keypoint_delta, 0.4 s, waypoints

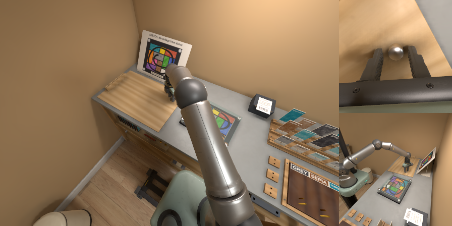R 14 660 587, 0 100 0, 48 0 -88, 39. Base. Camera 690, 0 82 57, 100 0 0

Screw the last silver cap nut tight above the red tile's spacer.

R500508500
